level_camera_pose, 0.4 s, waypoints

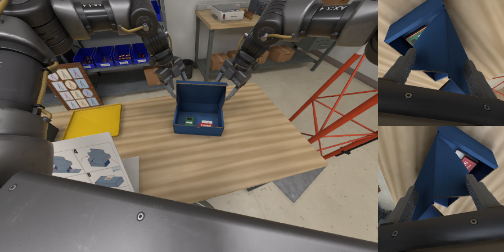R 149 363 465, -34 94 2, 57 22 -79, 77. L -42 363 480, 34 94 -3, 69 -23 69, 76. Base. Head 10 54. Camera 559, 0 80 59, 100 0 0
R537591366466594502557522421077 L489591370534594497569477569076 B500500500 E500500

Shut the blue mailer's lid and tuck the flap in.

R537599359466594502557523421077 L489599362534594497568477569076
